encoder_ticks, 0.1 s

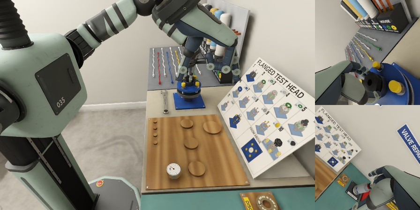R joints 150 21 64 95 71 -20 -18, 509 -105 427, -1 0 -100, 100 1 -1, 61, tips 13 -11 103, 13 89 104, 5 37 62, -9 34 56. L joints 122 23 15 84 66 -15 52, 501 437 139, 0 -1 -100, 13 -99 1, 39, tips 12 -13 104, 20 -65 105, 5 -67 105, -8 -34 54. Torso joints 738. Base. Camera 464 -390 573, -14 79 -59, 99 13 -6
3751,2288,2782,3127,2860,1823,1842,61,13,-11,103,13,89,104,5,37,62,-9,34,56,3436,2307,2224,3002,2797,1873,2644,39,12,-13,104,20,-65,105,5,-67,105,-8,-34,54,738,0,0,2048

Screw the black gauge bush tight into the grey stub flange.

3751,2288,2782,3128,2860,1823,1843,61,13,-11,103,13,88,104,5,37,62,-8,34,56,3493,2357,2210,3113,2728,2011,2535,24,15,-38,98,19,-51,103,5,-54,102,-8,-34,52,738,0,0,2048
